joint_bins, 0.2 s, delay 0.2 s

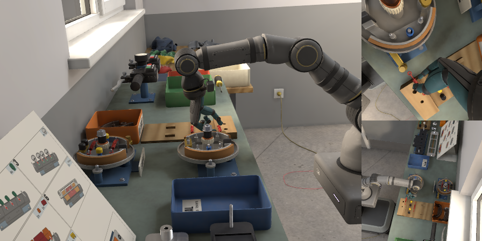R joints 4 40 7 57 -13 96 -10, 490 -27 46, -75 -24 -62, 63 6 -78, 7, tips 13 25 105, 13 54 105, 6 35 58. Torso joints 410. Base. Camera 569 1071 463, 2 -94 -34, -100 0 -5

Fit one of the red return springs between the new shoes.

142 105 131 159 146 97 120 25 128 128 128 128 128 128 128 128 129 128 128 128 128
